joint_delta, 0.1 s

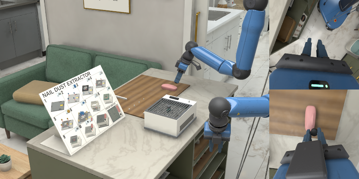R joints 69 -1 110 8 -91 -23, 254 -591 70, 24 -24 -94, -71 -71 0, 24. L joints -3 31 71 15 -113 58, 570 136 104, -21 -23 -95, -76 65 1, 22. Torso joints 792. Base. Camera 1371 1003 864, -42 -81 -40, -89 47 -2

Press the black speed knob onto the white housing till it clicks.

R430450572477486572488 L500500501500500501500 B500500500
